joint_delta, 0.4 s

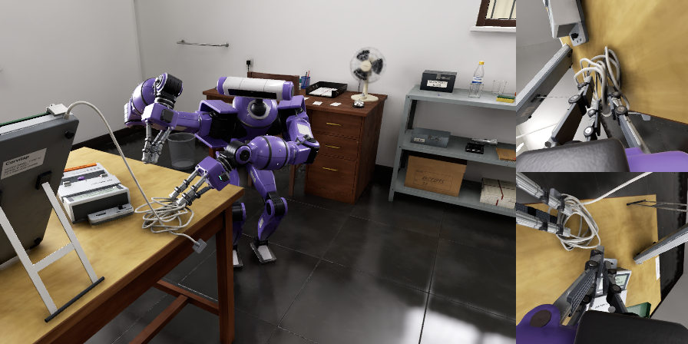R joints 128 108 -51 100 75 -97 0, 670 -495 948, 50 -36 -79, 19 -84 51, 6. L joints 131 19 -61 64 -104 41 92, 743 -409 818, 31 -83 -47, -16 44 -88, 21. Torso joints 106. Camera 1815 -474 1376, -88 26 -40, 28 96 1

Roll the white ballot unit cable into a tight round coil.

R500500500500500499500502 L495556507587487523545499
